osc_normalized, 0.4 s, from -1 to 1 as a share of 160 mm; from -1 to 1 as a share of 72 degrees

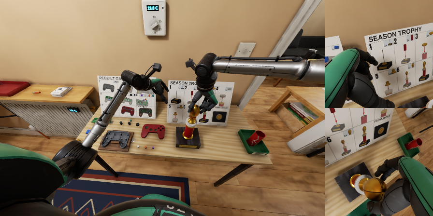R 481 -49 269, -21 30 -93, 53 -76 -37, 53, tips 14 12 125, 24 80 125, 6 80 125, -10 41 59, -22 41 53. L 548 105 280, 7 -58 -81, -99 -13 0, 59, tips 15 4 124, 15 -96 125, 6 -44 74, -10 -40 66, -21 -39 59. Base. Camera 97 19 630, 70 17 -70, 23 -97 -1

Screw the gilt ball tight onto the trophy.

[0.019, 0.011, 0.004, 0.015, -0.007, 0.699, -0.12, 0.005, 0.008, 0.000, 0.000, 0.000, 0.000, 0.000, 0.000, 0.000, 0.001, -0.004, 0.031, 0.003, -0.009, 0.028, 0.000, 0.000, 0.000, 0.000, 0.000, 0.000, -0.22, 0.000, 0.000, 0.000, 0.000, 0.000, 0.000, 0.000, 0.000, 0.000, 0.000, 0.000, 0.000, 0.000, 0.000, 0.000, 0.000, 0.000, 0.000]
